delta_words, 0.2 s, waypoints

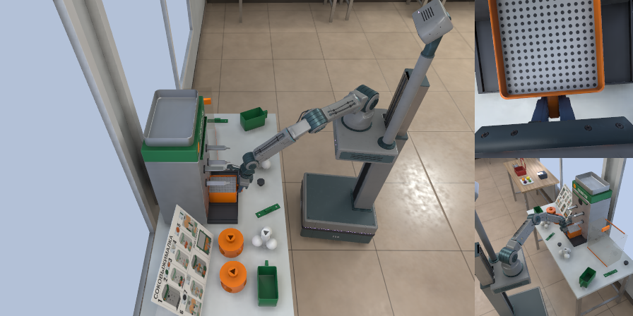R -6 1477 1062, -25 97 -4, 1 5 100, 14. Base. Camera 1547, -1 76 65, 100 1 0

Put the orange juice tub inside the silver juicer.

R down 1 tipaway 2 close 14
